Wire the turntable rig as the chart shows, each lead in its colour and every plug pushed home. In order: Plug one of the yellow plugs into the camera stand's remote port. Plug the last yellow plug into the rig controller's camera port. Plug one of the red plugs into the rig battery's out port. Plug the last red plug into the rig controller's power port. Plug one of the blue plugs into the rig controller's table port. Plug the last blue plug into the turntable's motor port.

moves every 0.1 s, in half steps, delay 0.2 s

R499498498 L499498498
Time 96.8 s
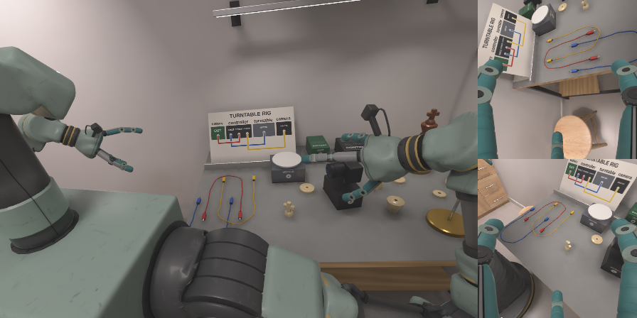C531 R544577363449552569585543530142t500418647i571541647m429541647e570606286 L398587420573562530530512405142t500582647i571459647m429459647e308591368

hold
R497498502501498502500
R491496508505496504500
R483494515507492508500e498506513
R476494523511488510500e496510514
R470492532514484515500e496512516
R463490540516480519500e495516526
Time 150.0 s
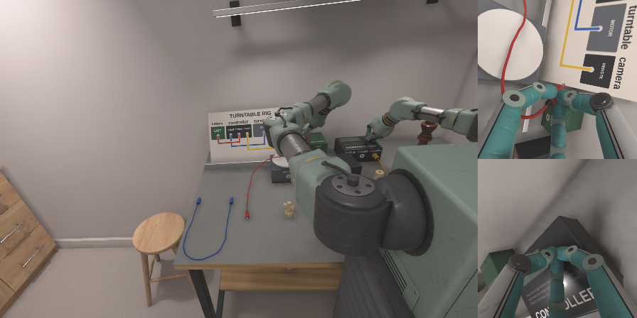C531 R638636501488579560515561422000t500494647i505502646m495502646e664583398 L556613482465579550444439557003t500506643i511498644m489496645e521574409

L592604534505574504500
L579608533506576503500t501501501
L562602531506572503500t501501501
L546592527506564503500t501501501
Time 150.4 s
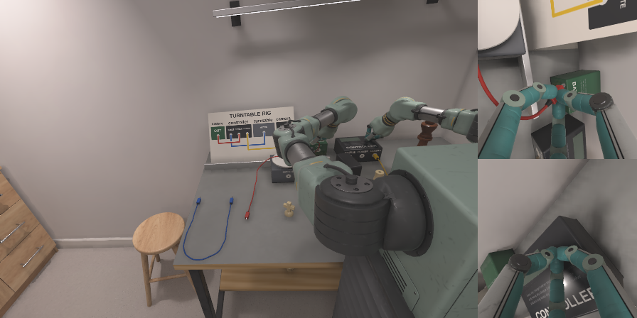C531 R638636501488579560515561422000t500494647i505502646m494502646e664583398 L572628488483578561469437572003t500506643i511498644m489496645e527583408

L527574523506552503500t501500500
L513556518505538501500t501500500
L504534511503524501500t501500500
Lt501500500
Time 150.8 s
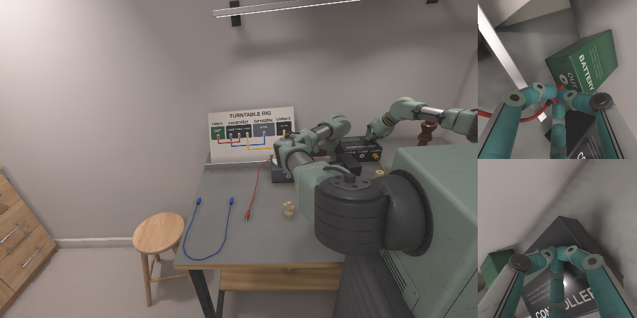C531 R638636501488579560515561422000t500494647i505502646m495502646e664583398 L580641492502576565495435576004t500507643i511498644m489496645e528592407

Lt501500500
L498502501t501500500
Lt501500500
Lt501500500
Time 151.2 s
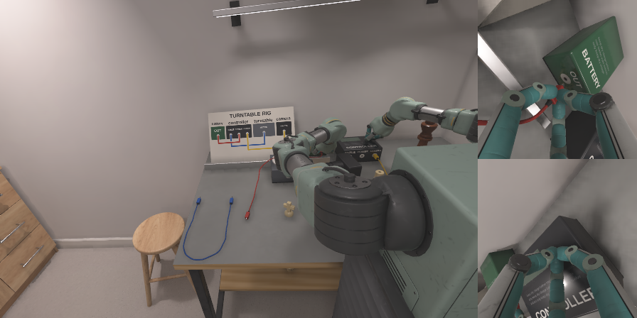C531 R638636501488579560515561422000t500494647i505502646m495502646e664583398 L581645493507575565501435576004t500507643i511498644m489496645e527594406

Lt501501500
Lt501501500
L500500500500492500500t501500500
L499502503500486500500t501500501
L500502504500486500500t501500501
L501502509t501500500
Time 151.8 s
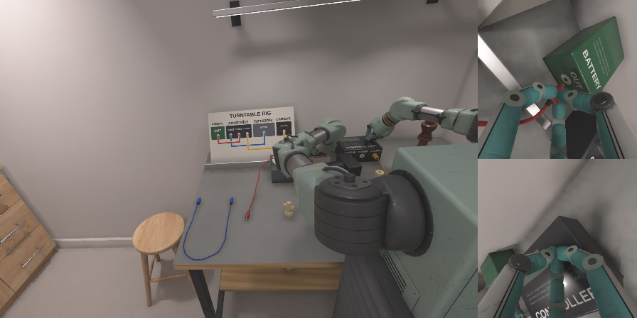C531 R638636501488579560515561422000t500494647i505502646m495502646e664583398 L581645494506575565501435576004t500507643i511498644m489496645e527594406

L501500509t501500500
L499498510t501500500
L499500510504498500500t501500500
L500502507511498498500t501500500
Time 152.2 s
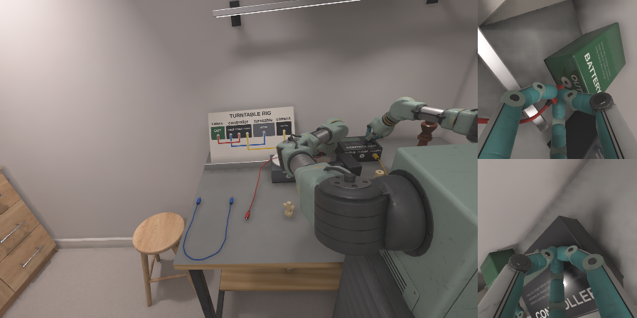C531 R638636501488579560515561422000t500494647i505502646m495502646e664583398 L581645495502576566496435576004t500507643i511498644m489496645e530594406

L500506507518500499500t501500500
L499506505521500500500t501500500
L501506509516500500500t501500500
L500504512t501500500
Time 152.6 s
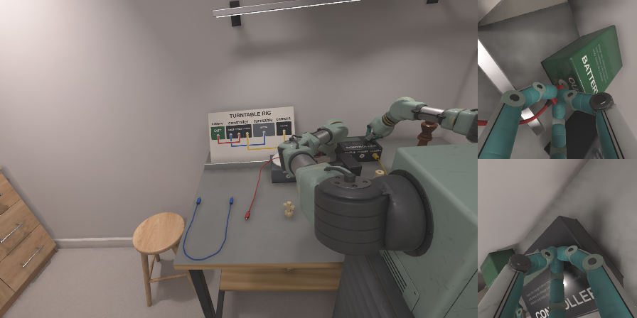C531 R638636501488579560515561422000t500494647i505502646m495502646e664583398 L581646496502573568495432573004t500507643i511498644m489496645e530595406

L499502514t500487491i475510483m524513482
L498500517m524513482
L498500520502500499500
Rt500525483 L499500522t500492495i474509482m525512482
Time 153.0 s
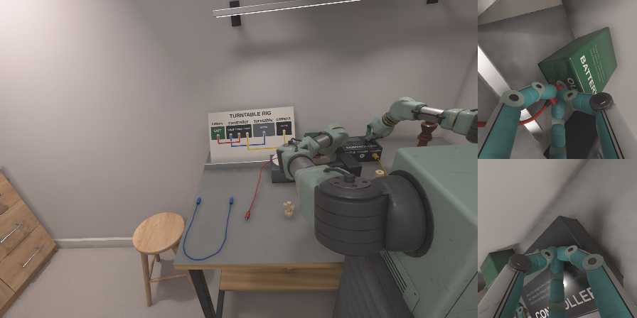C531 R638636500488579560515561422000t500494647i505502646m495502646e664583398 L581646497502568573495427568003t500505642i512498644m490495644e530597405

Lt500494496i473509482
Lt500493495i475509483m524512483
hold
L496502514t500494496
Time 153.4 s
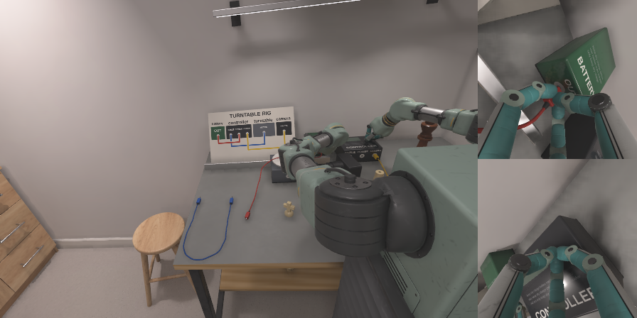C531 R638636500488579560515561422000t500494647i505502646m495502646e663583398 L581646498503568573495427568001t500501639i513498644m490496644e531596405

hold
hold
Li475505485m522511484
hold
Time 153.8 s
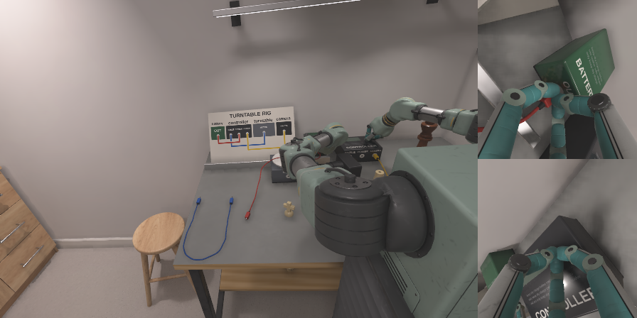C531 R638636500488579560515561422000t500494647i505502646m495502646e664583398 L581646499503568573495427568000t500500638i513502643m491496643e532596405

Li476504485
hold
hold
Lt500512508i501490504m496497503
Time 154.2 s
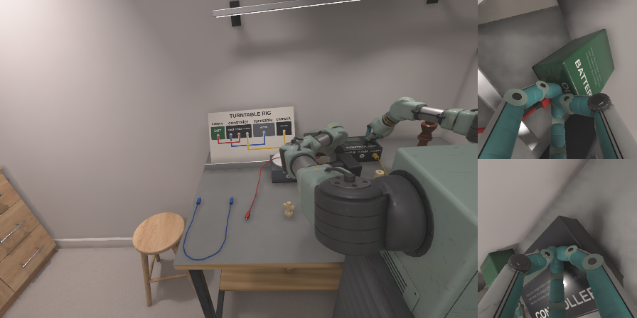C531 R638636500488579560515561422000t500494647i505502646m495502646e664583398 L581646499503568573495427568000t500500638i511503642m492496644e532596405

Lt500506505i490496498m507503497
Lt500498500i480502490m518509489
Lt500509505i498494501m501498500
Lt500501501i488500495m511504494
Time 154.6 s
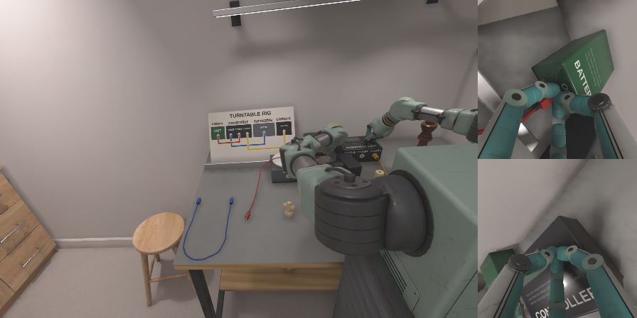C531 R638636500488579560515561422000t500494647i505502646m495502646e664583398 L581646500503568574495427568001t500503641i512501644m490496645e532596405

Lt500509506i501492503m498497502
L499500498500502500500i499494501m499497501
L499498498499506503500t500509504i500493501
L497492495498510504500t500511503i503495501m496496501
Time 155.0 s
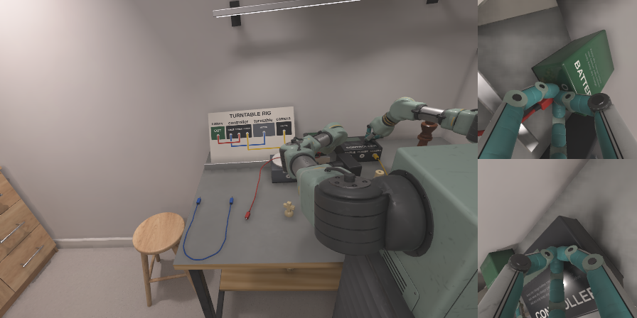C531 R638636500488579560515561422000t500494647i505502646m495502646e664583398 L581646500503568574495427568001t500503642i512500645m490497645e532596405

L496486489495514507500t500513503i505494501m494494501
L494482478495516507500t500512503i503494501m495495501
L490480464495516507500t500514503i504495500m496496500
L487482459495514507500t500512502i502498500
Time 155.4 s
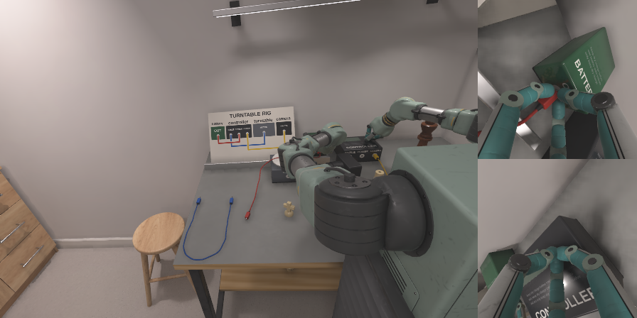C531 R638636500488579560515561422000t500494647i505502646m495502646e664583398 L581646499504569573499427569012t500510644i515494647m486493646e530596406

L490486464t500505501m499499500
Lt500499500
L497496490t500496499
hold
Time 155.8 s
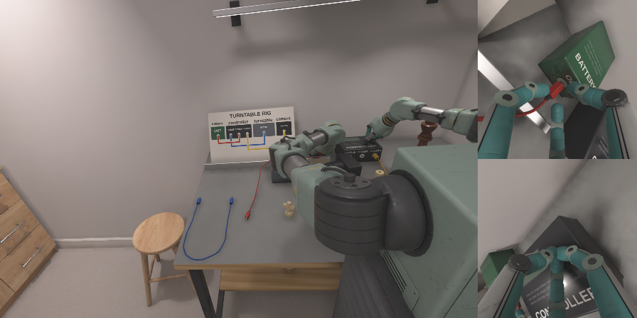C531 R638636500488579560515561422000t500494647i505502646m495502646e664583398 L580643494507570571507429570028t500525647i518490647m482489646e523594405

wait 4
L497500502
hold
hold
hold
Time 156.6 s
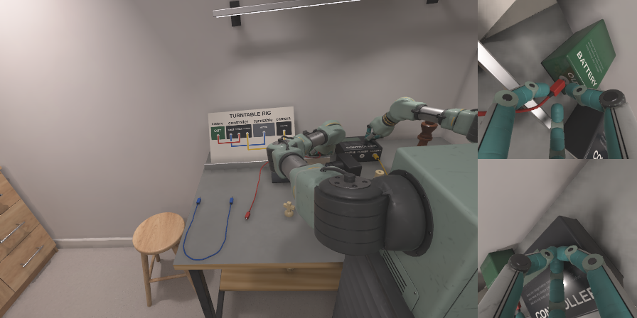C531 R638636501488579560515561422000t500494647i505502646m495502646e664583398 L579643492507571570508429570025t500521646i518490647m482489647e522594405

L502504503
L503510510501500502500
L506518515502498503500
L508520518
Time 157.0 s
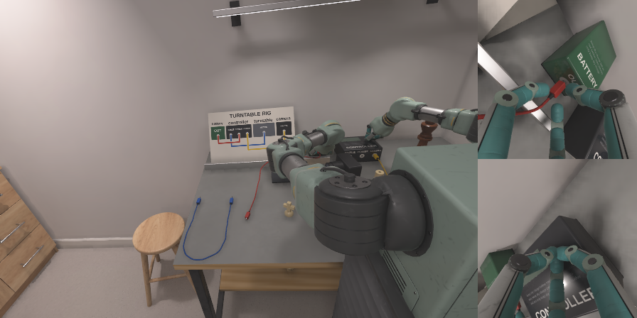C531 R638636501488579560515561422000t500494647i505502646m495502646e664583398 L579643493507571570508429570025t500521646i518490647m482489647e522594405

L507518517502498503500
L505514513
L502508508
hold
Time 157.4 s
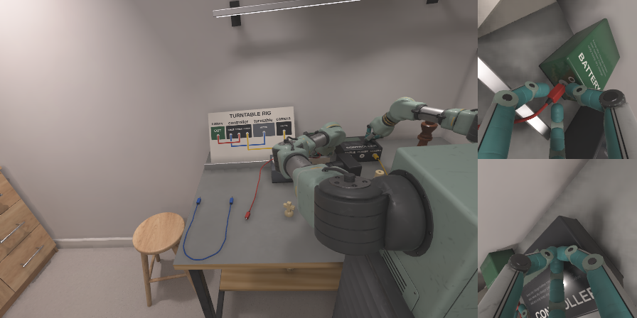C531 R638636501488579560515561422000t500494647i505502646m495502646e664583398 L580646495506570571508429570025t500521646i518490647m482489647e526595405

hold
L500502500t500496500i496502500m504502500
Lt500490500i495503500m509505500
Lm505502500
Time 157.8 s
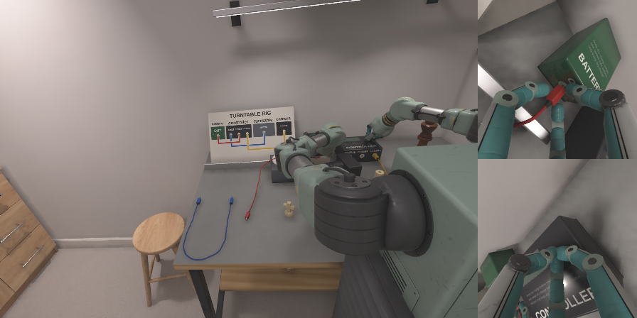C531 R638636501488579560515561422000t500494647i505502646m495502646e664583398 L580647497505570571509429570025t500521646i518490647m482490647e528596405

Lt500495500i499500499m505503499
Lt500497498i492504496m507504496
Lt500489493i481510489m518510489
Lt500482488i473515482m526515481
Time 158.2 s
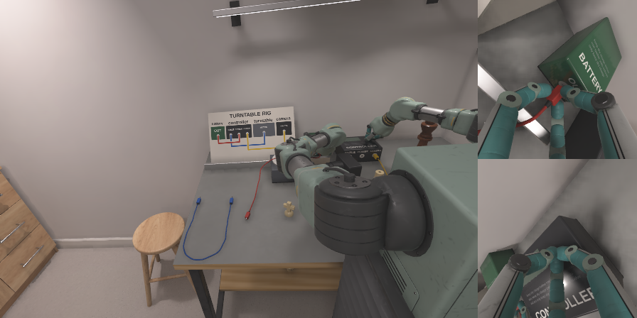C531 R638636501488579560515561422000t500494647i505502646m495502646e664583398 L580647497505570571509429570015t500513647i516491647m487492647e528596405

Lt500484491i475512484m525513483
Lt500486492i475511483m526511482
Lt500486492i474511482m528511481
Lt500485491i473511481m528511479
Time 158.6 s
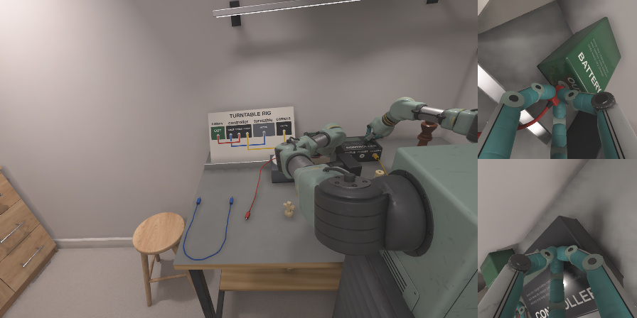C531 R638636500488579560515561422000t500494647i505502646m495502646e664583398 L581647497505570571509429569006t500508643i512496645m489497645e528596405

hold
Lm529510479
hold
hold
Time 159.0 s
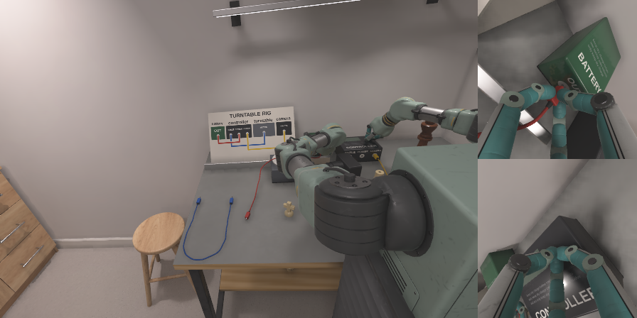C531 R638636501488579560515561422000t500494647i505502646m495502646e664583398 L581647497505570571509428569005t500508643i512495645m489497645e528596405

L499500498503494501500
L500502500503488501500
L499502503503488501500t500486492i472510480m529509479
L499502505
L498502508
